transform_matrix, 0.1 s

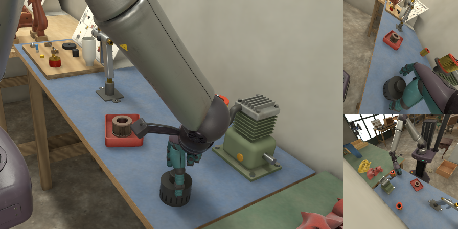R 426 -126 36, 0 0 -100, 56 83 0, 84, tips 15 -3 124, 23 96 125, 7 96 126, -10 40 66, -21 39 60. Camera 11 -554 507, 59 65 -48, 77 -63 8
matrix: -0.831 0.556 0.000 0.426 0.556 0.831 0.005 -0.126 0.003 0.004 -1.000 0.036; gripper: 0.084; thumb: 0.015 -0.003 0.124; index: 0.023 0.096 0.125; middle: 0.007 0.096 0.126; ring: -0.010 0.040 0.066; little: -0.021 0.039 0.060

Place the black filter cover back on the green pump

matrix: -0.832 0.555 0.002 0.425 0.555 0.832 0.003 -0.127 0.000 0.003 -1.000 0.019; ring: -0.010 0.040 0.065
